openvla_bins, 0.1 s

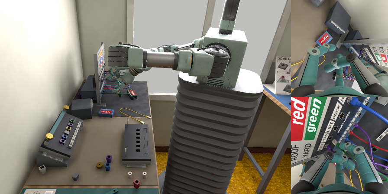R -242 -127 1322, -69 65 31, 72 60 35, 15, tips 0 28 100, 8 4 147, -9 5 147. L -179 -57 1144, -73 52 45, -65 -72 -22, 31, tips 0 -29 102, 18 -11 146, -18 -10 147. Base. Camera 697, 5 -88 -48

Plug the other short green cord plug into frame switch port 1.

126 127 128 128 130 129 32 128 128 128 128 128 128 128 128 128 128 128 128 128 128 128 55 128 128 128 128 128 128 128 128 128 128 128 128
